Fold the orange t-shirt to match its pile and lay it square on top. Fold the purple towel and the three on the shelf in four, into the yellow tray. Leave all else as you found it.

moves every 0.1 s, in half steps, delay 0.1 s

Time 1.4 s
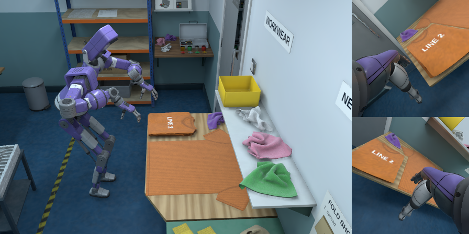C534 R426790677500600500600500491096t515488623i521606624m504606625r487607622e346739627 L449804768500600500400500509096t515512623i521394624m504394625r487393622e412773844

hold
E507510
E525535
E547565
E562586
E560584
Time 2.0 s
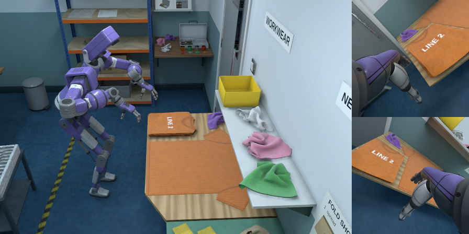C534 R426790677500600500600500491096t515488623i521606624m504606625r487607622e346739627 L449804768500600500400500509096t515512623i521394624m504394625r487393622e412773844

E542559
hold
hold
hold
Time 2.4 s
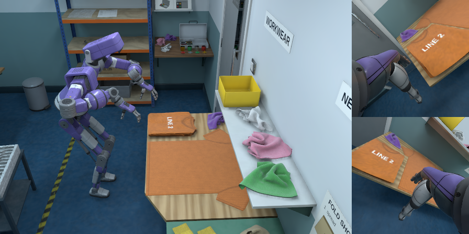C534 R426790677500600500600500491096t515488623i521606624m504606625r487607622e346739627 L449804768500600500400500509096t515512623i521394624m504394625r487393622e412773844

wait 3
E502499
E514484
E537458
E558432
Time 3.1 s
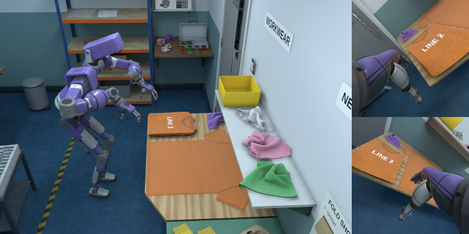C534 R426790677500600500600500491096t515488623i521606624m504606625r487607622e346739627 L449804768500600500400500509096t515512623i521394624m504394625r487393622e412773844

E567422
E554437
hold
hold
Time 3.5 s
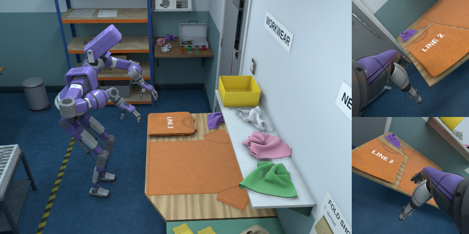C534 R426790677500600500600500491096t515488623i521606624m504606625r487607622e346739627 L449804768500600500400500509096t515512623i521394624m504394625r487393622e412773844

hold
hold
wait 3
B501499500
B504497498
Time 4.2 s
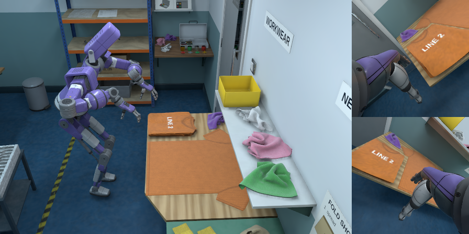C534 R426790677500600500600500491096t515488623i521606624m504606625r487607622e346739627 L449804768500600500400500509096t515512623i521394624m504394625r487393622e412773844

B507493497
B511489495
B515485494
B519482492
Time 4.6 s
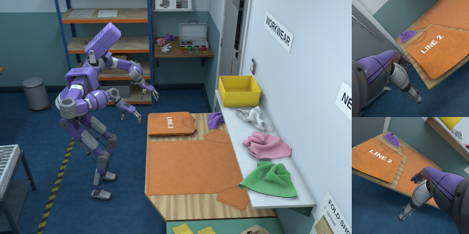C534 R428790674500600500599500490096t515488623i521606624m504606625r487607622e348739624 L451804764500600500401500510096t515512623i521394624m504394625r487393622e415773840

B522479491
B525476489
B527473488
B530470487
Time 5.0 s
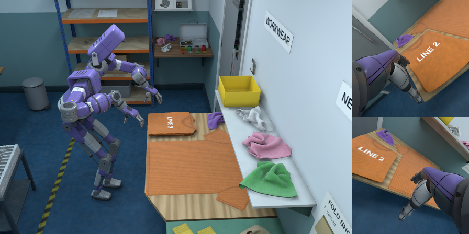C534 R434790662500600500599500487096t515488623i521606624m504606625r487607622e352739614 L459804752500600500401500513096t515512623i521394624m504394625r487393622e426773829

B533468486
B535466485
B537463483
B539462483
